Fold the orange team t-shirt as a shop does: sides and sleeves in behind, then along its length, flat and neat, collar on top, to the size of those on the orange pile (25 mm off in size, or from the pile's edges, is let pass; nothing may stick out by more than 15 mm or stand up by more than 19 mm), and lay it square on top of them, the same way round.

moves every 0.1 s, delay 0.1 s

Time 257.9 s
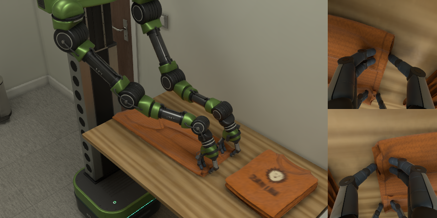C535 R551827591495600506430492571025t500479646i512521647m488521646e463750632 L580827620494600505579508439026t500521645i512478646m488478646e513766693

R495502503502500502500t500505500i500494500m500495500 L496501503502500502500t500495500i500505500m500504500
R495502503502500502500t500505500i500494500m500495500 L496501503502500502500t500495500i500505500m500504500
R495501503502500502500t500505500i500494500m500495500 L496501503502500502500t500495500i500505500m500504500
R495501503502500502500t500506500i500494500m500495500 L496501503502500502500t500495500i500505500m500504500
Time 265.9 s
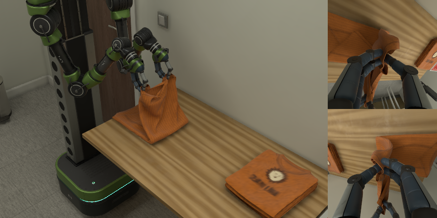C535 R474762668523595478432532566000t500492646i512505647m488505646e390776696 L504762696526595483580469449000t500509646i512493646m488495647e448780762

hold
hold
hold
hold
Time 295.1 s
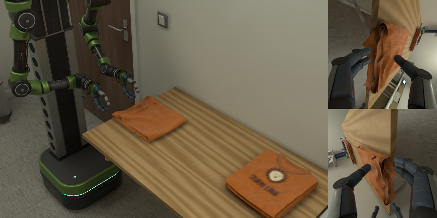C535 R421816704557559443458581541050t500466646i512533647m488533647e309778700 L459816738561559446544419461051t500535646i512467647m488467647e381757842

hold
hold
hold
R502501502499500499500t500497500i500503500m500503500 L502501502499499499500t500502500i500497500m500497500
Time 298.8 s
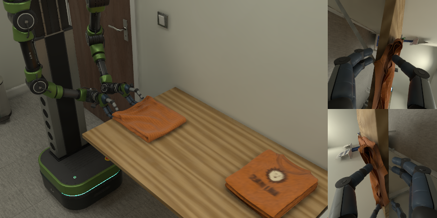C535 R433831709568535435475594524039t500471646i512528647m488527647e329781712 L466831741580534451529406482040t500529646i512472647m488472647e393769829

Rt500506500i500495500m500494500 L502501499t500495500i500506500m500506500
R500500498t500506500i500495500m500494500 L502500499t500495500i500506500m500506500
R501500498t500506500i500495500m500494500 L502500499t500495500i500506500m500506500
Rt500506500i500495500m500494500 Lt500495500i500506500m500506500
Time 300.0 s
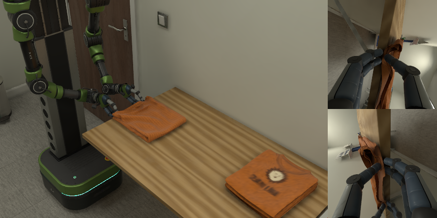C535 R434831708568534435475594524003t500489646i512511647m488507648e329781712 L468831740580534451529406482003t500513646i512493647m488492647e390770826

Ri500494500m500493499 Lt500499499m500506499
Ri500494500 Lt500498499i500501500m500502499
Ri500494500 Lt500491496i500504497m500506497
Rt500503499i500496499m500497499 Lt500485494i500508496m500509496
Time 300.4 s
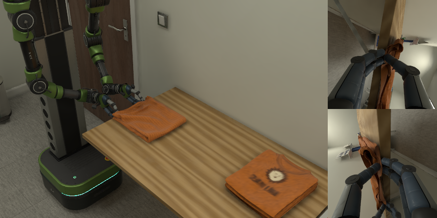C535 R434831708568535435475594524000t500487647i512506648m488504648e329781712 L468832740580534451529406482000t500512646i512497647m488496647e390770826

Rt500509497i500494497m500493497 L500501499t500482492i500510495m500512495
Rt500515494i500490495m500488495
Rt500518492i500488494m500485493 Lm500511494
hold
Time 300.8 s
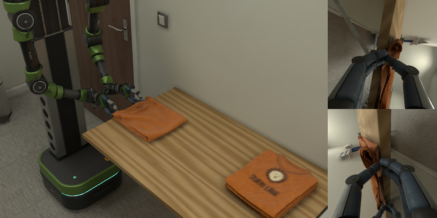C535 R434830708568534435475594524000t500488646i512503646m488503648e329781712 L468831740580534451529406483000t500510646i512501644m488497647e390770826

Rt500518492m500486493
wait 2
R499501500 L499501500
R498501502 L498501501
R496501504 L497501503
R494501506 L495501505m500511495
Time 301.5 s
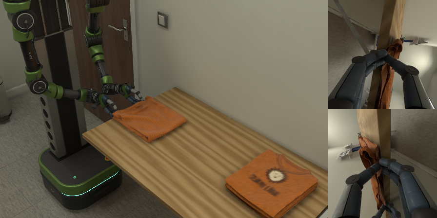C535 R434831708568534435475594524000t500489646i512502646m488502648e329781712 L468831740580534451529406483000t500510645i512501644m488497646e390770826

R492501507 L494500507500501500500
R491500508 L493499508
R490500509 L492499508
R490499510 L492498508500501500500
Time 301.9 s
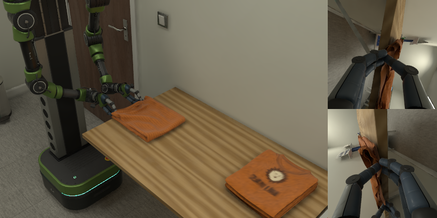C535 R432831710568535435475594524000t500489646i512502646m488502648e329781712 L466831742580534450529406482000t500508645i512501644m488497646e390769828

R491499509 L493499508
R492499508 L493499507
R493500507 L494499505
R495500505 L495499504
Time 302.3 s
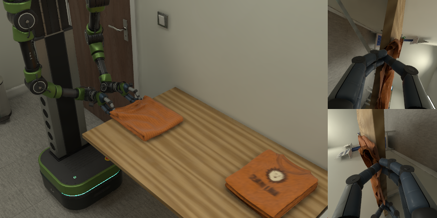C535 R429831713568535435475594524000t500489646i512502646m488502648e328781711 L464831744579534450529406482000t500508645i512501644m488497646e391768831

R497500503
hold
hold
hold
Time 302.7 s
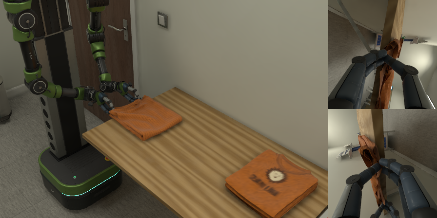C535 R428831714568535435475594524000t500489646i512502646m488502648e328781711 L463831745579534450529406482000t500508645i512501644m488497646e394767833

R498498501t500516492i500492496m500487493 L499497501t500487493i500505497m500510495
R498496502t500502498i500506501m500502499 L498496502t500500499i500491502m500496500
R497494503t500475502i500527504m500524502 L497495503t500526503i500468505m500472503
R498493502t500460501i500550501m500548500 L497494503t500541502i500453503m500456502
R498494502t500464501i500543500m500542500 L498494503t500543500i500454500m500455500
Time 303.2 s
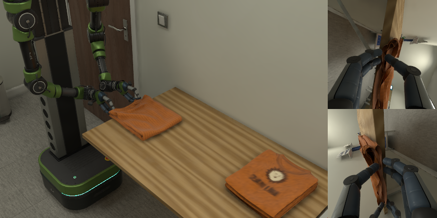C535 R428829715568535435475594524022t500477647i512517649m488515649e328781711 L463830746579534450529406482021t500521647i512483648m488482648e394766834

R498495502t500475497i500529497m500529497 L498495502
R497496502i500513498m500515498 L498496502i500485498
R497496501 L498497502m500494498
R498497501m500504499 L498498502
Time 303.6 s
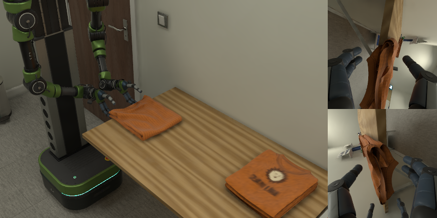C535 R427828716568535435475594524091t500445646i512554647m488553647e327781710 L462828747579534450529406482092t500555646i512446647m488446647e395765836

Rt500499500 L498498502
R499498501
R498499501 L499499501
R498499500 L499500501
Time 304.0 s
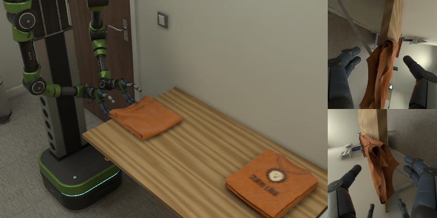C535 R427827716568535435475594524094t500443645i512555647m488555647e326781710 L462828747579534450529406482095t500556646i512445647m488444646e396765837

R498499500 L499500501
R498499500 L500500501
R498499500 L500500501
R498500499
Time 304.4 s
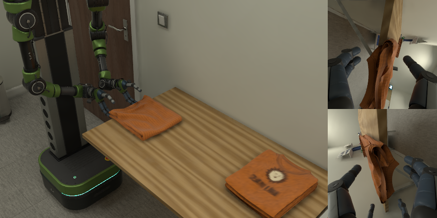C535 R426827716568535435475594524095t500443645i512555647m488555647e326781709 L462828748579534450529406482095t500556646i512445647m488444646e396765838

R498500499 L499500501
R498500499
R498500499 L500500501
R498500498
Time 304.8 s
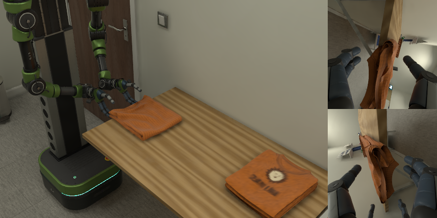C535 R426827716568535435475594524095t500443645i512555647m488555647e326781709 L462828748579534450529406482095t500556646i512445647m488444646e396765838

L501500500
R499500498 L501500500
R499501498 L501501500
R500502497 L502501499
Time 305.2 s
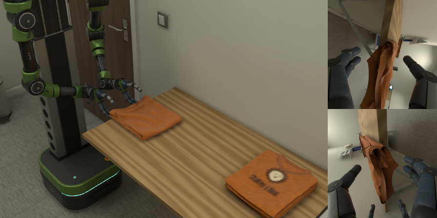C535 R425827716568535435475594524095t500443645i512555647m488555647e325781709 L462828748579534450529406482095t500556646i512445647m488444646e393765837

R500503497 L502502499
R500503496 L502502499
R500503496 L502503499
R501503496 L503503498
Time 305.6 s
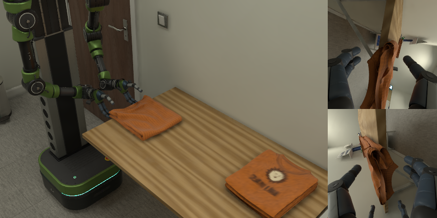C535 R426828715568535435475594524095t500443645i512555647m488555647e325781709 L463829748579534450529406482095t500556646i512445647m488444646e389765834

R501504496 L503503498
R502504496 L503503498
R502504495 L503503498
R502504495 L504504497
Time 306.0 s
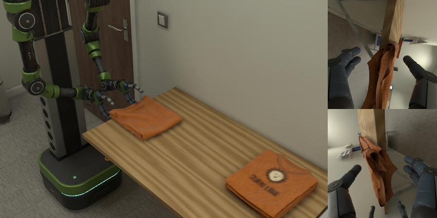C535 R426829713568535435475594524095t500443645i512555647m488555647e325781709 L464830748579534450529406482095t500556646i512445647m488444646e385766831

R502504495 L504504497
R501503496
L501501499
R500501499
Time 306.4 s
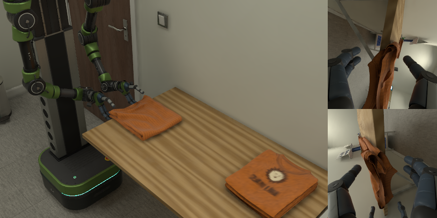C535 R427830712568535435475594524095t500443645i512555647m488555647e326781709 L465831747579534450529406482095t500556646i512445647m488444646e382767828

hold
hold
hold
R502500498499500499500 L502500498
R504500496 L504501497
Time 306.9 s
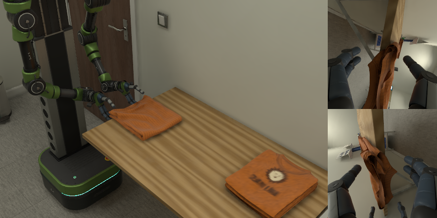C535 R427831712568535435475594524095t500443645i512555647m488555647e326781710 L465831747579534450529406482095t500556646i512445647m488444646e382767827

R506500494498500498500 L507502495500499500500
R507500492498500498500 L509502493500498500500
R509500491497500497500 L510501491500497500500
R510500490497500497500 L511501490
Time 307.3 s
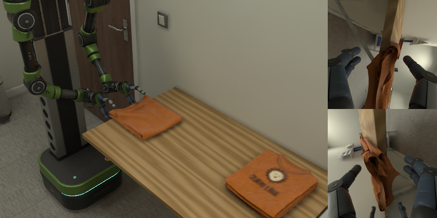C535 R429831710569532435477595522095t500443645i512555647m488555647e327781710 L467832745580534451529406482095t500556646i512445647m488444646e382768825

R510499489497500497500 L511501489500498500500
R510499488498500497500 L512500489
R510499488498500497500 L512499488500498500500
R509499489498500498500 L511499489
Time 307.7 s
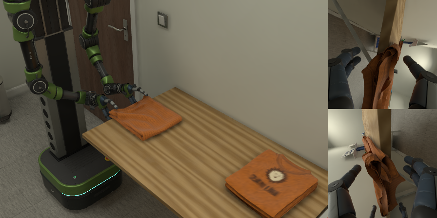C535 R432830707569528434479596519095t500443645i512555647m488555647e329781712 L471832742581534452529406483095t500556646i512445647m488444646e385770823

R509499491498500498500 L509499490
R507499492 L508499492
R505499495 L505499495
hold
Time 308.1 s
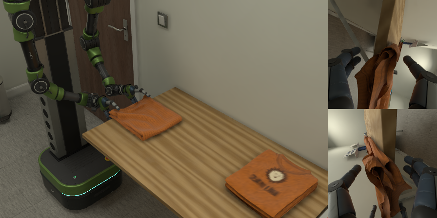C535 R435830703570525433482597517095t500443645i512555647m488555647e331781713 L474832739582534453530406484095t500556646i512445647m488444646e386772820

hold
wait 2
R498499501t500505500i500496500m500495500 L499498501t500495500i500504500m500506500
R497498502 L498497501
R496497503t500505500i500496500m500495500 L497496502t500495500i500504500m500506501
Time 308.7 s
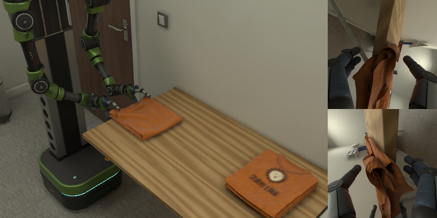C535 R435830703570525433482597517093t500444645i512554647m488554647e331781713 L475832738582534453530406484093t500555646i512446647m488445646e386772819

R496496504t500505500i500496500m500495500 L496496503500501500500t500495500i500504500m500506501
R497495503t500505500i500496500m500495500 L496496503t500495500i500504500m500505500
R498495502t500505500i500495500m500495500 L496495503501501500500t500495500i500504500m500504500
R498495501t500505500i500495500m500495500 L497495502501501501500t500495500i500505500m500504500
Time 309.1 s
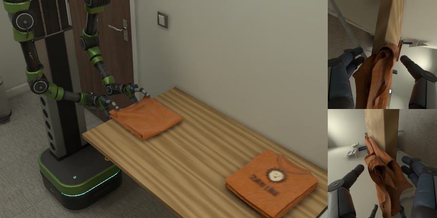C535 R434829704570525433482597517080t500451645i512549647m488548646e330781713 L474830739581534453530406483080t500548646i512451647m488453647e385771820

R499494501t500505500i500495500m500495500 L499494501502501503500t500495500m500505500
R498494501t500505500i500495500m500495500 L500493500502501504500t500495500i500505500m500505500
R498495500t500505500i500495500m500495500 L500493500502501504500t500495500i500505500m500505500
R498495500t500505500i500495500m500495500 L499493500502501504500t500495500i500505500m500505500
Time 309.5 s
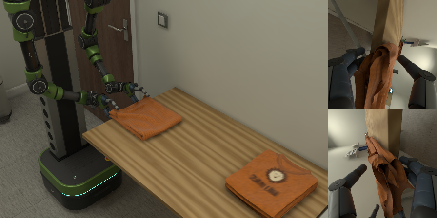C535 R434827704570525433482597517069t500457645i512543647m488542646e329781712 L474829740580537453532407481069t500543646i512456647m488458647e383770822

R499495501t500505500i500495500m500495500 L499492500503501504500t500495500i500505500m500505500
R499495501t500505500i500495500m500495500 L500492500503501504500t500495500i500505500m500505500
R499495501t500505500i500495500m500495500 L500493501503501504500t500495500i500505500m500505500
R499495501t500505500i500495500m500495500 L500494500502502504500t500495500i500505500m500499500
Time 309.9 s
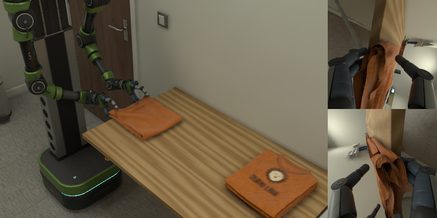C535 R434826704570525433482597517058t500462645i512538647m488537647e328781711 L473827740578541453535409479059t500537646i512461647m488463647e380768823

Rt500505500i500495500m500495500 L499496500502502504500t500495500i500505500m500498500
Rt500505500i500495500m500495500 L499496500502501505500t500495500i500505500
R499499500t500505500i500495500m500495500 L499497500503501505500t500495500i500505500
R499500501t500505500i500495500m500495500 L499499500503501504500t500495500i500505500
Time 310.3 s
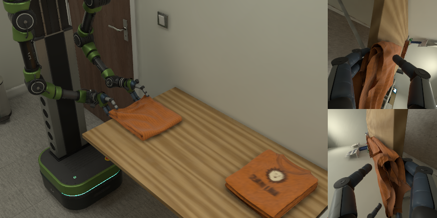C535 R433825705570525433482597517047t500468645i512533647m488531647e327781711 L473825740575546453539411476049t500531646i512467647m488464647e376767823

R499502501t500505500i500494500m500495500 L499501500503501504500t500495500i500506500
R499503500t500505500i500494500m500495500 L499503500503500504500t500495500i500506500
R499504500t500505500i500494500m500495500 L499503501502500504500t500495500i500506500
R499504500t500505500i500494500m500495500 L499503501t500495500i500506500
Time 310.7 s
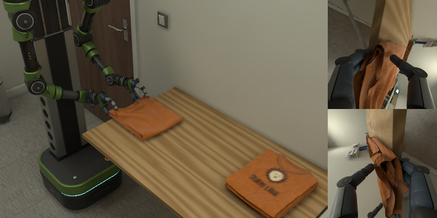C535 R433825705570525433482597517035t500474645i512527647m488526647e328781711 L473825740572551454543414472040t500525646i512473647m488463647e375766823

R499504500t500505500i500494500m500495500 L498503501501500502500t500495500i500506500
R499503500t500505500i500494500m500495500 L498503501t500495500i500506500
R499503500t500505500i500494500m500495500 L497503501t500495500i500506500
R499504500t500505500i500494499m500495500 L497503501t500495500i500506500
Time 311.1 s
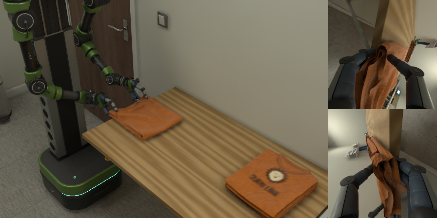C535 R433826705570525433482597517022t500481645i512521647m488519647e328781711 L473827740571554455546416471030t500518646i512480647m488463647e375766823

R499504500t500505500i500493499m500495500 L497503501t500495500i500506500
R499504500t500505500i500494499m500495500 L498504501t500495500i500506500
R499504501t500505500i500495500m500494500 L498504501t500494500i500506500
R499504501t500505500i500495500m500494500 L498504501t500494500i500507500
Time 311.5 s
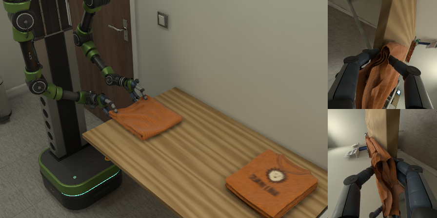C535 R433828705570525433482597517011t500487646i512515647m488514647e329781712 L472828741571555455546416471021t500513646i512487647m488463647e375766824

R499504501t500506500i500495500m500494500 L497504501t500493499i500508499
R499504500t500507499i500494499m500493499 L497504501t500498499i500509499
R499504500t500502499i500493500m500492499 L497504501t500494498i500506498m500501500
Ri500493499m500491498 L498503501t500486494i500511495m500507499
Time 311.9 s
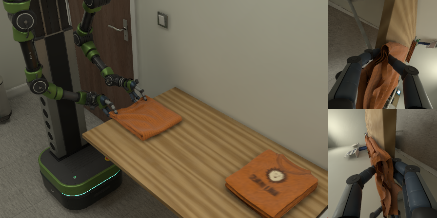C535 R432829706570525433482597517006t500489647i512512647m488511648e330781712 L471829741571554455546416471020t500513648i512489649m488463647e375766824

Ri500492499m500497498 Lt500479490i500516492m500513498
Ri500492498m500498498 Lt500474487i500519490m500515497
Ri500492498
Ri500491498 Li500520491m500506499
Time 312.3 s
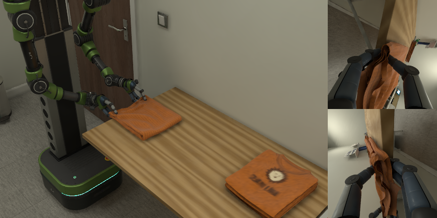C535 R432830706570525433482597517006t500486647i512509648m488509648e330781712 L471829741571554454546416471012t500511646i512490648m488474645e376766824

Rt500507497i500494497m500495498
Rt500515494i500489495m500489496 Lt500476489i500521491m500502500
Rt500522490i500483492m500484493
Rt500523488i500481491m500483492 Lt500476488i500522490
Li500523490m500502500
L499503501t500476488
R501497500501500501500 L499499501
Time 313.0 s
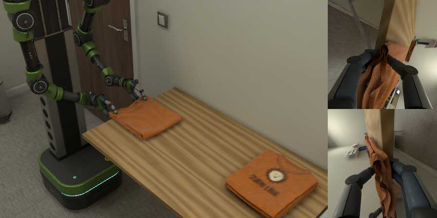C535 R432830706570525433482597517003t500488646i512508648m488508647e330781712 L471829741571554454545416471008t500510646i512489649m488480644e376766824

R501492500502500502500 L500494501501499501500m500502499
R501488499503500503500 L500489500t500476488
R502484499504499504500 L501484499
R502481499505499505500 L502480498501499501500i500524490
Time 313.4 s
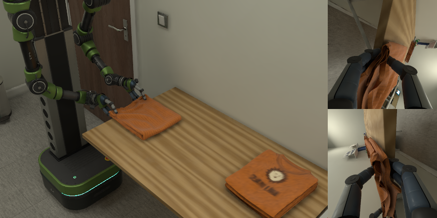C535 R432828706569527433481596518003t500488646i512508647m488508647e328781711 L471827741571554455546416471006t500508646i512489649m488481644e375765825

R502479499505499506500 L503476497
R502477497505500506500 L504474496501499502500
R503475496505500506500 L505472495502500502500m500504499
R505473494506500506500 L507471493502500503500
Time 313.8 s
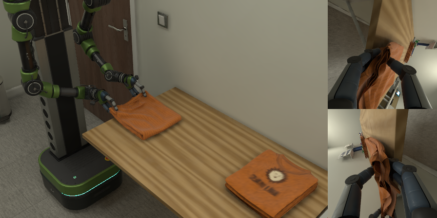C535 R433822705568535436474594524003t500488646i512508647m488508647e323781708 L472820740571556456548417471005t500505645i512488649m488479644e375764827

R506471492506500506500 L508470492502500503500
R508470491506500506500 L510469490502500504500
R509469489507500507500 L511468489502500504500i500525489
R510468488507500507500 L512467487502500504500
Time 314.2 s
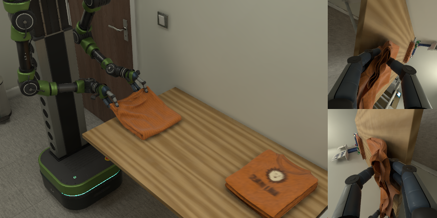C535 R435813703565544438468590530003t500488646i512508647m488508647e319781707 L475811738569560458551420469005t500505645i512488649m488479644e373763827

R511467487507500507500 L512467486502500504500
R512466487507500507500 L512467486502500504500
R512466487507500507500 L511467486503500504500
R512466486506499507500 L511467486503501504500
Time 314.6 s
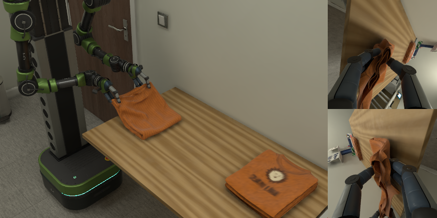C535 R438805700561553442461585537003t500488646i512508647m488508647e318780707 L478802734566563460554423468005t500505645i512488649m488479644e375765824

R512467486506499506500 L512468486503501505500
R513467486505499506500 L512469486503501505500
R513468486505500506500 L512470485503501505500
R514469485505500506500 L512472485504501505500
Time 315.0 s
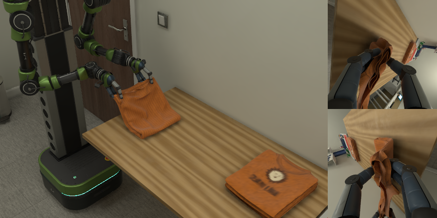C535 R442794695557562446455578543003t500488646i512508647m488508647e320781709 L483792730563568462558426466005t500505645i512488649m488479644e379769819

R514470485505500505500 L511473485504501505500
R513471486505500505500 L511474486503501505500
R513472486505500504500 L510476486503501505500
R512475487504500504500 L510478488
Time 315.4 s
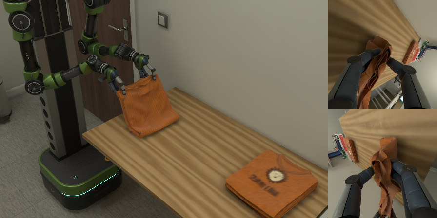C535 R447784690552570451449572548003t500488646i512508648m488508647e328781711 L487782725558573464562432462005t500505645i512488649m488479644e386774812

R511477487504500504500 L510479488502500504500
R510479488504500504500 L509481490502500503500
R509480489503500504500 L508483490502500503500
R508483491503500503500 L507486492502500503500
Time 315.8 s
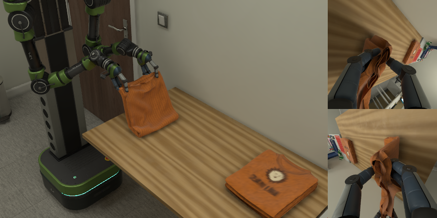C535 R451777686549574454446567551003t500488646i512508648m488508647e336781712 L490776721555576466565435460005t500505645i512488650m488479644e393778804

R507485492502500503500 L506487493
R504490495
L501494498
hold
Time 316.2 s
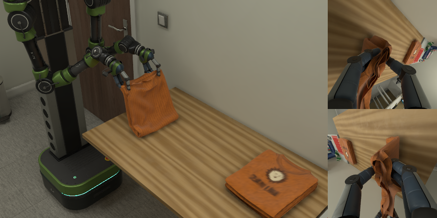C535 R454772683546577456444563553003t500488646i512508648m488508647e342780712 L493772718553578468567438459005t500505645i512488650m488479644e399780798

R499498500 L499498500500500500500
hold
hold
L499499500
hold
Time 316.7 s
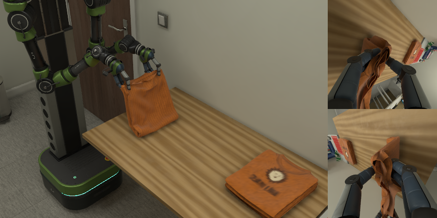C535 R454771682545578456443563553003t500488646i512508648m488508647e343780712 L493771718552579468567438459005t500505645i512488650m488479644e399780797

hold
R499498500501500500500 L499498500
R500497499 L500497499
R501495498501501500500 L502495498500500501500
R502494497501501501500 L503494496501500501500
